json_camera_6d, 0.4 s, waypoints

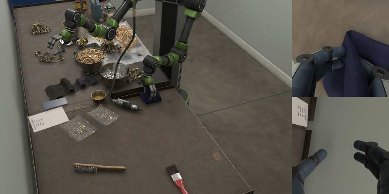R -544 -278 1771, -57 76 -32, -22 -51 -83, 45, tips 0 -32 145, 12 31 146, -12 31 146. L 37 10 1946, 22 97 -4, -59 17 79, 0, tips 0 16 147, 12 0 140, -12 0 140. Camera 1286, 2 -77 -64
{"right": {"position": [-0.544, -0.278, 1.771], "rotation": [0.793, 0.406, -0.454, -0.215, -0.511, -0.832], "gripper": 0.045, "thumb": [0.000, -0.032, 0.145], "index": [0.012, 0.031, 0.146], "middle": [-0.012, 0.031, 0.146]}, "left": {"position": [0.037, 0.010, 1.946], "rotation": [-0.776, 0.150, -0.613, -0.591, 0.169, 0.789], "gripper": 0.000, "thumb": [0.000, 0.016, 0.147], "index": [0.012, 0.000, 0.140], "middle": [-0.012, 0.000, 0.140]}}

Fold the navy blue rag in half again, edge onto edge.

{"right": {"position": [-0.544, -0.278, 1.771], "rotation": [0.793, 0.406, -0.454, -0.215, -0.511, -0.833], "gripper": 0.046, "thumb": [0.000, -0.032, 0.145], "index": [0.012, 0.031, 0.147], "middle": [-0.012, 0.031, 0.147]}, "left": {"position": [0.027, -0.002, 1.959], "rotation": [-0.737, 0.182, -0.651, -0.630, 0.167, 0.759], "gripper": 0.000, "thumb": [0.000, 0.010, 0.146], "index": [0.012, 0.003, 0.139], "middle": [-0.012, 0.002, 0.139]}}
